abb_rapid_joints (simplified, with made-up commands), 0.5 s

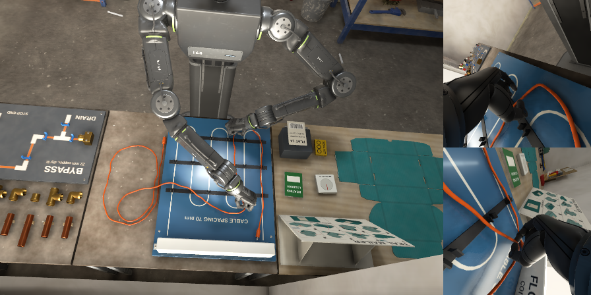R joints 64 -6 -92 45 74 -26 -49, 604 154 49, 50 0 -86, 0 100 0, 0, tips 16 31 91, 16 44 92, 5 37 53, -8 36 47, -18 35 43. L joints 37 61 -85 127 66 -41 -50, 269 111 29, 14 -5 -99, 29 96 -1, 12, tips 14 -22 91, 14 -57 92, 5 -36 63, -8 -34 55, -18 -33 50. Torso joints 782. Base. Camera 914 -16 1137, -46 6 -89, -3 100 9
T_ROB_R: MoveAbsJ [63.7,-5.7,-92.0,44.9,73.9,-25.8,-48.9], v10, fine, tool0;
T_ROB_R: g_MoveTo 0.0;
T_ROB_R: Set_thumb [15.6,31.0,91.2];
T_ROB_R: Set_index [16.2,44.2,92.2];
T_ROB_R: Set_middle [5.2,37.3,53.0];
T_ROB_R: Set_ring [-8.2,35.9,46.9];
T_ROB_R: Set_little [-18.5,35.4,43.0];
T_ROB_L: MoveAbsJ [37.4,60.7,-84.8,127.4,66.3,-40.8,-50.4], v10, fine, tool0;
T_ROB_L: g_MoveTo 12.2;
T_ROB_L: Set_thumb [14.2,-21.7,90.7];
T_ROB_L: Set_index [14.3,-57.0,91.7];
T_ROB_L: Set_middle [5.0,-36.1,62.7];
T_ROB_L: Set_ring [-8.4,-33.7,55.2];
T_ROB_L: Set_little [-18.0,-33.2,49.5];
Set_torso [781.9];
Set_base [0.0,0.0,0.0];

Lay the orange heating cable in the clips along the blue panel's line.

T_ROB_R: MoveAbsJ [63.7,-5.7,-92.0,44.8,74.0,-25.9,-49.0], v10, fine, tool0;
T_ROB_R: g_MoveTo 0.6;
T_ROB_R: Set_thumb [16.0,41.5,85.3];
T_ROB_R: Set_index [17.7,34.3,86.4];
T_ROB_R: Set_middle [5.2,37.3,52.9];
T_ROB_R: Set_ring [-8.2,36.0,46.6];
T_ROB_R: Set_little [-18.1,34.6,43.0];
T_ROB_L: MoveAbsJ [36.5,59.8,-85.5,125.4,65.9,-39.6,-51.5], v30, fine, tool0;
T_ROB_L: g_MoveTo 8.3;
T_ROB_L: Set_thumb [14.2,-25.7,90.6];
T_ROB_L: Set_index [14.3,-53.7,92.2];
T_ROB_L: Set_middle [5.0,-36.3,62.0];
T_ROB_L: Set_ring [-8.4,-33.7,55.7];
T_ROB_L: Set_little [-17.7,-33.2,49.1];
Set_base [0.1,0.0,0.0];
